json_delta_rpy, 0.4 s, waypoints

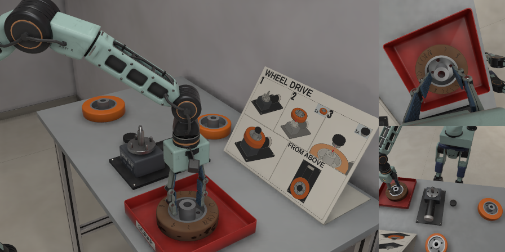R 588 -293 63, 1 0 -100, -100 -5 -1, 64. Base. Camera 236 -1091 779, 36 79 -49, 91 -41 0

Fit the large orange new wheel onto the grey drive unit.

{"arm": {"position": {"x": -2.5, "y": 14.7, "z": 103.7}}}
